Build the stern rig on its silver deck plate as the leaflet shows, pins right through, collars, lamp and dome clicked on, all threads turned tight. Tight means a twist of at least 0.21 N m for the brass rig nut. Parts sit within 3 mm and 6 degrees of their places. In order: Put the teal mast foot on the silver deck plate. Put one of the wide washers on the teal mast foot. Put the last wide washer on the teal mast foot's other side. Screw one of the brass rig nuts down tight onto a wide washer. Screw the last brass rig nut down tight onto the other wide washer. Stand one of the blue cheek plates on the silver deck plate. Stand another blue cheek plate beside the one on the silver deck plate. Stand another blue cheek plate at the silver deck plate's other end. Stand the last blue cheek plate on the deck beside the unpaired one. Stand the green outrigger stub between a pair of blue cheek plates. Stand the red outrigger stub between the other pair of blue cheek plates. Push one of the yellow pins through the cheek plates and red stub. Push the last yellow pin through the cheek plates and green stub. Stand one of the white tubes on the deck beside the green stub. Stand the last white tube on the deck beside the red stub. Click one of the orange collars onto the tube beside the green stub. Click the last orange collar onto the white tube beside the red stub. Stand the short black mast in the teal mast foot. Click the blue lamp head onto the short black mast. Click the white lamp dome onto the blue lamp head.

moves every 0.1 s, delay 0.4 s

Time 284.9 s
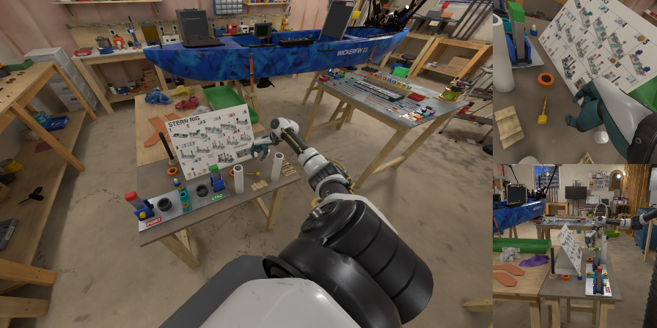C547 R514649403486598486412494547017t515524624i515570625m507543574r490540566l479539559e561598322 E459547

B464468551
B464468552
B464468552
B464468552
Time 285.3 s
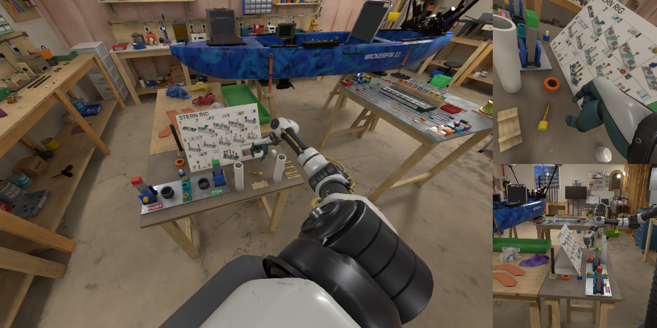C547 R514649403486598486412494547017t515524624i515570625m507543574r490540566l479539559e561598322 E459547

B465469550
B465469549
B466469549
B467470547
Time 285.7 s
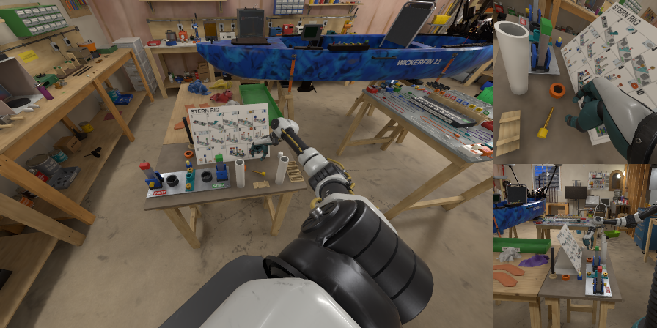C547 R514649403486598486412494547017t515524624i515570625m507543574r490540566l479539559e561598322 E459547

B468472545
B469473543
B470474542
B473476539
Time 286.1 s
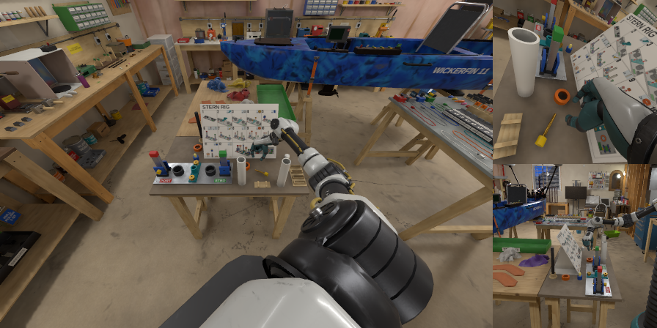C547 R514649403486598486412494547017t515524624i515570625m507543574r490540566l479539559e561598322 E459547

B474478537
B476480533
B478481530
B481483527
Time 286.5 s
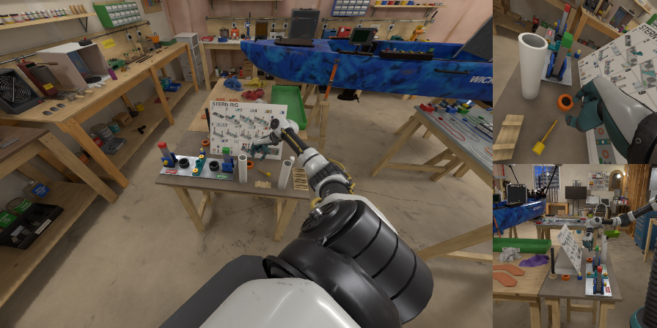C547 R514649403486598486412494547017t515524624i515570625m507543574r490540566l479539559e561598322 E459547

B483486524
B485488521
B488490517
B491492513
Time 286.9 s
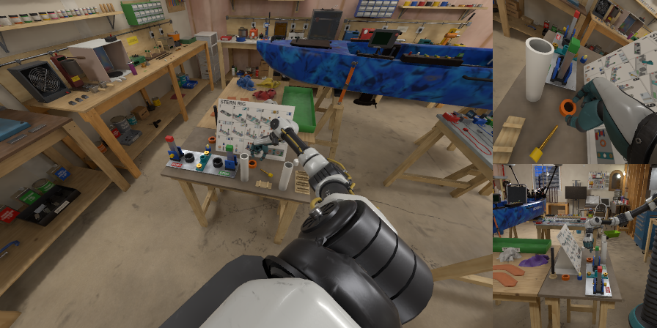C547 R513649403486598486412494547017t515524624i515570625m507543574r490540566l479539559e561598322 E459547

B493494510
B496496506
hold
hold
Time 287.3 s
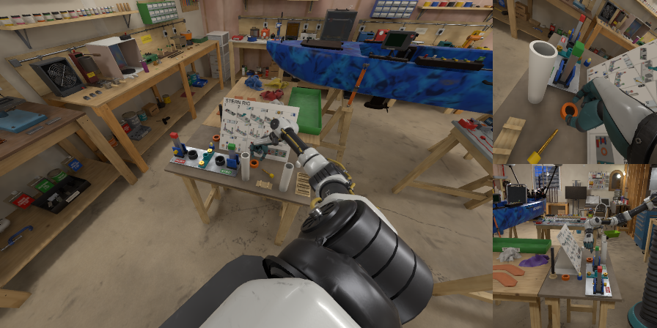C547 R513649403486598486412494547017t515524624i515570625m507543574r490540566l479539559e561598323 E459547

hold
R501499496503496500500t500499500
R505499493506491500500
R509499490509485500500
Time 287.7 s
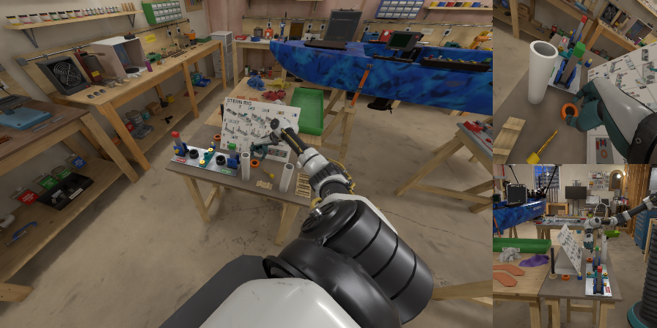C547 R513649403486598486412494547017t515524624i515570625m507543574r490540566l479539559e561598323 E459547

R512499488511481500500
R514499485513477500500
R515499483514475500500
R517499482515473500500
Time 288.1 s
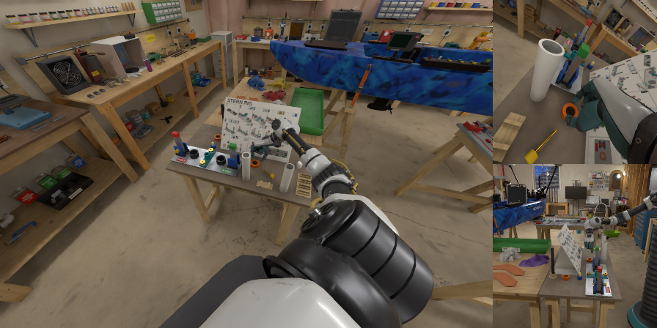C547 R515650401487599490408492539018t515524624i515570625m507543574r490540566l479539559e564597322 E459547

R517499483515473500500
R517500483515473500500
R516502482514472500500
R516504483514473500500
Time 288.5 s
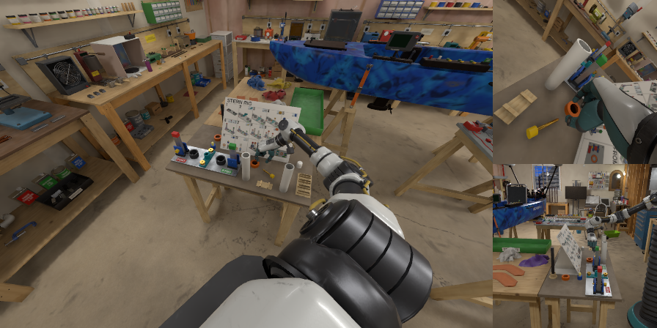C547 R521650396488599505401488505018t515523624i515570625m507543574r490540566l479539559e571593320 E459547

R515505483513474500500
R513506486511478500500
R511506487509482499500
R508506491506487499500
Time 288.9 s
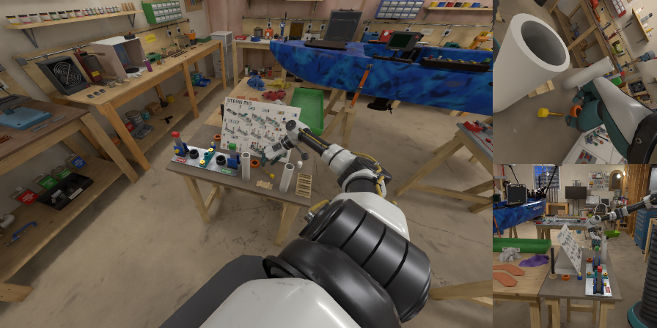C547 R527651391483596520407491465018t515523624i515570625m507543574r490540566l479539559e578587318 E459547

R505506493504491499500
R501503496502495500500
hold
hold
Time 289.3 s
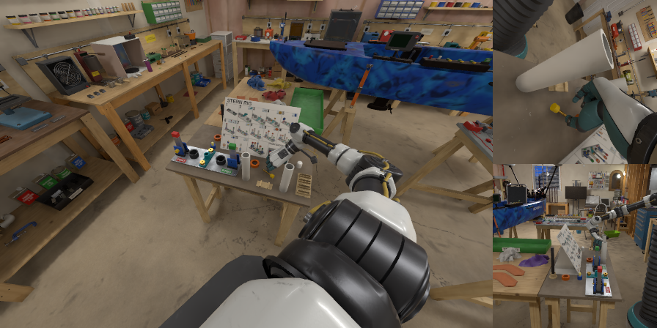C547 R533654386476593529421499439018t515523624i515570625m507543574r490540566l479539559e582584317 E459547

hold
hold
hold
hold
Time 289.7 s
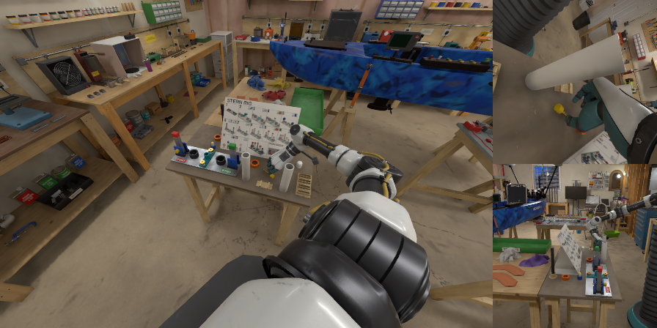C547 R533655385475592529425500434018t515523624i515570625m507543574r490540566l479539559e582585317 E459547

R500507499
R500516499500501500500
R500520499
R500516499
R499513499
R499511499
R499506499
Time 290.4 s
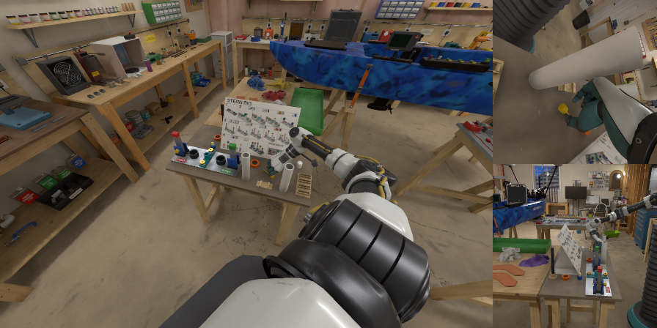C547 R533660385475592529424500435018t515523624i515570625m507543574r490540566l479539559e580588316 E459547

hold
hold
Rt500506500i500495500
hold
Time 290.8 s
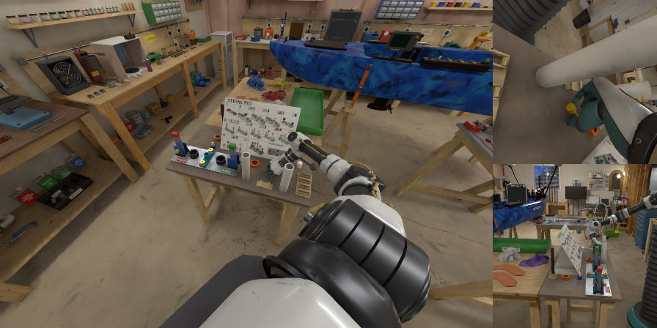C547 R534666385475592529424500435018t515523624i515570625m507543574r490540566l479539559e577593316 E459547

Ri500495500
Rt500505500i500495500
Rt500504500i500495500
Rt500504500i501495500
Rt500502499i500497499
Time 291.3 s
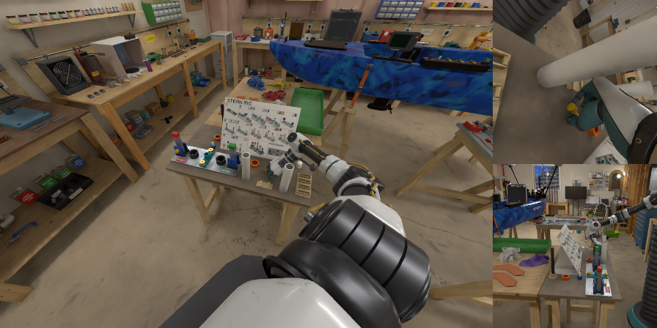C547 R534666385475592529424500435013t515527625i515567625m507543574r490540566l479539559e576594316 E459547

Rt501506498i501494498m500501499r500500499l500500499
Rt501511497i501490497m500500497r500500497l501500497
Rt501512497i502489497
Rm500500497r500500497
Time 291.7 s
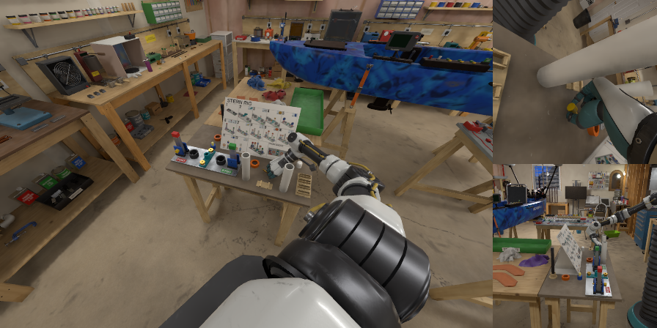C547 R534666385475592529424500435007t515531625i515563626m507543574r490540566l479539559e576594316 E459547

Ri502489497m500500497r500500497l500500498
Rm500500497l500500498
Rm500500497r500500497l500501498
Rm500500497r500500497l501501498
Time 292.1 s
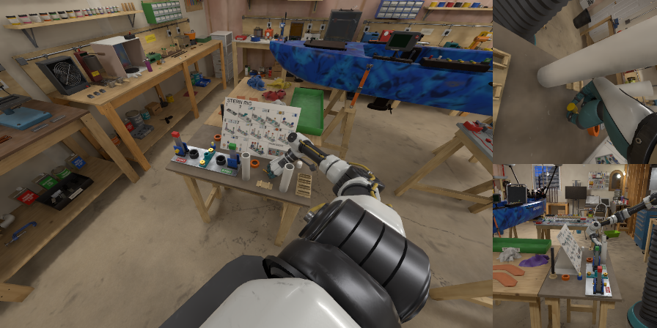C547 R534666385475592529424500435006t515532624i515562625m507543572r490540564l479539557e576594316 E459547

hold
R499493499m500500497r500501497l500501498
R499485500
R497474504501499499500
R494467509503498497500i501489496m500501498r499501499l500501499
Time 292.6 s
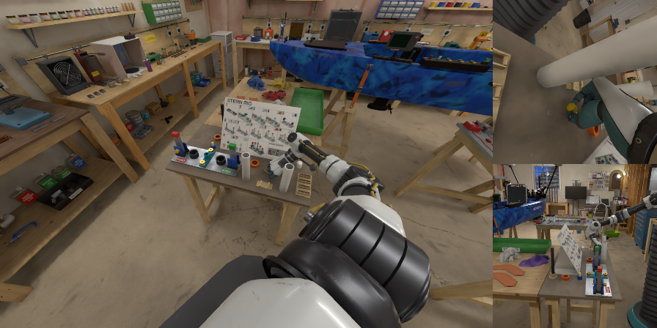C547 R534666385475592529424500435006t515532624i516562626m507544567r490540559l479540554e576594316 E459547

R487459514505496496500
R481451517507495494500
R475447518509496492500t501512497r500501499
R470446517510497491500
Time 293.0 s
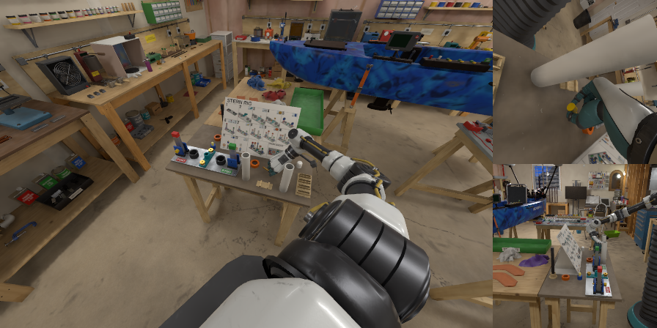C547 R533660386475592530425501434006t515532624i516562626m507544565r490541557l479541552e578590316 E459547

R463448514510500491500
R456452511511504491500
R448460506511509492500
R441470500511514494500
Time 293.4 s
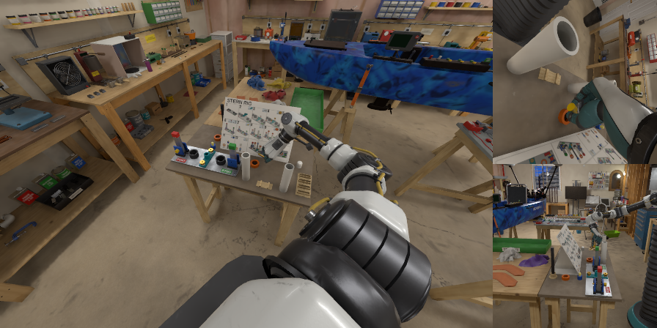C547 R526641394482591538429515431006t515532624i515561625m507545563r490542556l478542551e578585320 E459547

R437481494508519497500
R436491488506523500500
R438503480502527502500
R442514474499529502500
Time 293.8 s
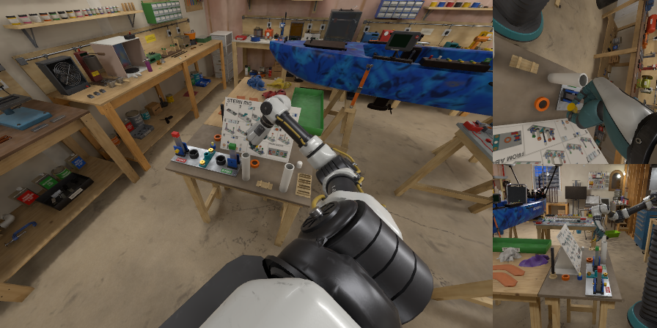C547 R508623398496586552427533440006t515532625i515562625m507545563r490542556l478542551e566592324 E459547

R450525469497531501500
R459534466496531498500
R472543467497531495500
R486548472498528491500
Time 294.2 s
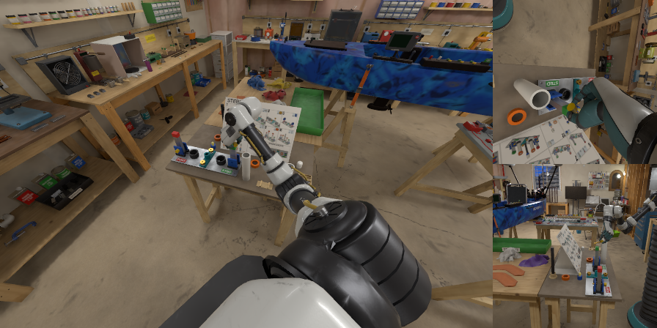C547 R484621393514583554412535469006t515532625i515562625m507545563r490542556l478542551e537609321 E459547

R499549481500523489500
R508543494502516489500
R511533503502510491500
R509522507
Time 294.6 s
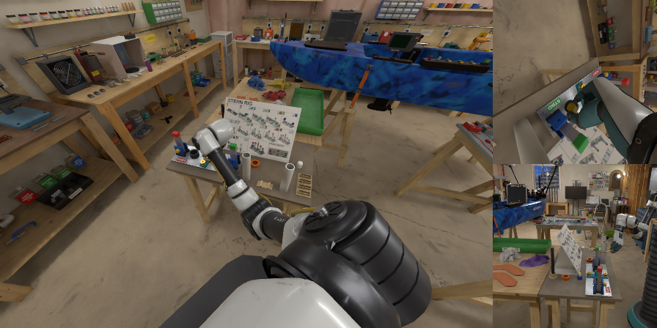C547 R470636380537584539408538506006t515532625i515562625m507545563r490542556l478542551e510620305 E459547

R505511506501501498500
hold
hold
R500498498
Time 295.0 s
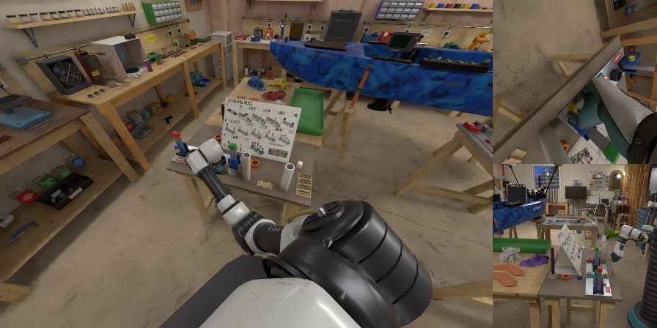C547 R473653379556578530417550526006t515532625i515562625m507545563r490542556l478542551e504623296 E459547

hold
hold
hold
R502498501503500499500
